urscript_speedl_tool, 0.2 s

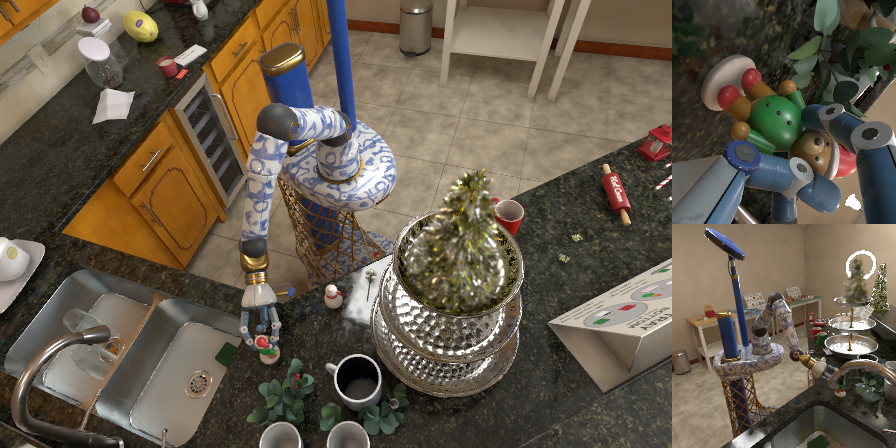R -308 1040 389, 8 50 -86, 4 -87 -50, 34, tips 0 28 102, 20 12 149, -20 11 149. Base. Camera 1110, -9 81 58, 99 12 0

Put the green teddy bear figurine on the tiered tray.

speedl(in_tool([-0.003, 0.035, -0.022, 0.00, 0.00, 0.00]), a=5)
rq_move(226)
set_thumb([0.000, 0.000, 0.000])
set_index([-0.013, -0.006, -0.005])
set_middle([0.006, -0.007, -0.003])
set_base([0.000, 0.000, 0.00])
